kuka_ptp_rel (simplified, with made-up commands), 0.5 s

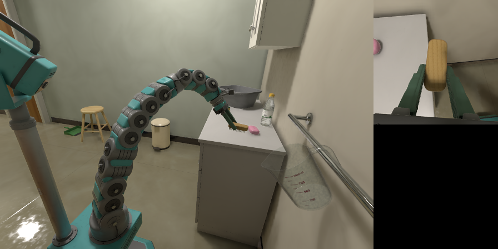R joints 35 8 0 11 -35 29 -119, 437 -494 112, -6 -65 -75, -98 17 -7, 35. Torso joints 199. Camera -379 -456 439, 89 23 -39, 26 -96 3

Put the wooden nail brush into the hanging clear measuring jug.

PTP_REL {A1 2.88, A2 -2.60, A3 3.33, A4 -0.44, A5 -2.17, A6 1.46, A7 -4.22}
GRIP(0.5)
